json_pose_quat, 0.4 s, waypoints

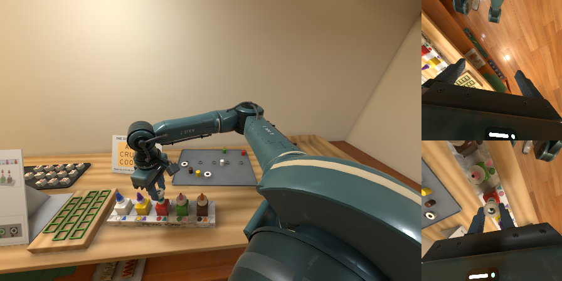R 418 -177 137, 0 0 -100, -48 88 0, 31. L 316 156 280, 0 0 -100, 0 100 0, 110. Base. Head -48 31. Camera 89 -67 517, 57 -63 -52, -74 -67 0
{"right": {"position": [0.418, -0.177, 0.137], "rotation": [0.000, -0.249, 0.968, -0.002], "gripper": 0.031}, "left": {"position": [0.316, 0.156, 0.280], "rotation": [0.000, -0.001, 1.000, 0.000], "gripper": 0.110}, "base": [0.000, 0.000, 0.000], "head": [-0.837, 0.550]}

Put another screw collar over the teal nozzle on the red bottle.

{"right": {"position": [0.418, -0.177, 0.125], "gripper": 0.001}}
